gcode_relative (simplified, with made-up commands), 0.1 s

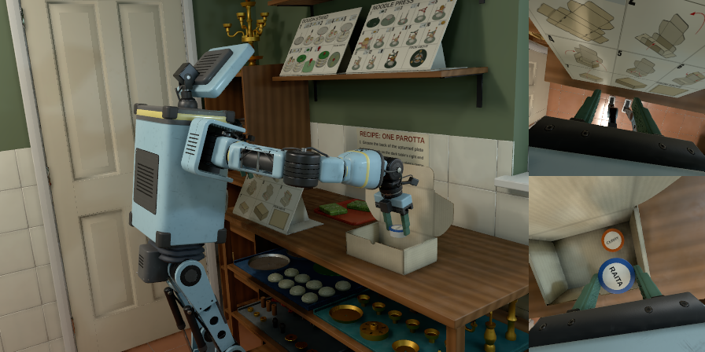R 448 -583 125, 22 2 -98, 6 -100 -1, 58. L 334 168 207, 25 0 -97, 0 -100 0, 55. Base. Camera -665 -1656 650, 50 84 -21, 85 -52 -7

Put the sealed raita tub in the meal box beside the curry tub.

T1 G91 G1 X0.2 Y-0.8 Z-23.2 A0.0 B0.0 C0.0 S48.6
